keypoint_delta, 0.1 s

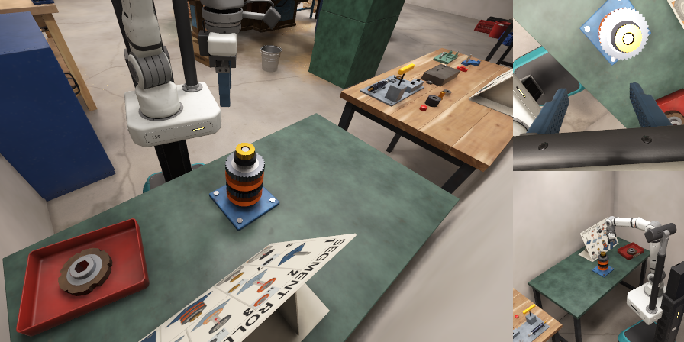R -53 254 486, 0 100 0, 4 0 -100, 70. Camera 569, 4 71 70, 100 -5 0

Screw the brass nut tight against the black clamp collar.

done
